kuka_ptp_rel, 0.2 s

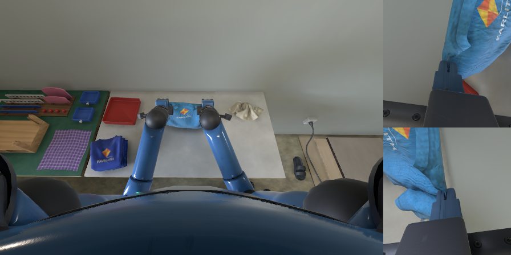R joints -26 0 117 -21 -72 -65, 554 -66 330, 76 0 -65, 65 -1 76, 2. L joints -16 -3 121 -12 -69 -76, 556 127 329, 76 -1 -64, -64 1 -76, 2. Torso joints 838. Base. Camera 95 1 964, 47 0 -88, 1 -100 0

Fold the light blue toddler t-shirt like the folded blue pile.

R: PTP_REL {A1 -0.13, A2 0.52, A3 0.02, A4 -0.60, A5 0.65, A6 0.11}
R: GRIP(0.0)
L: PTP_REL {A1 0.58, A2 0.28, A3 0.18, A4 0.11, A5 1.00, A6 -0.59}
L: GRIP(0.0)
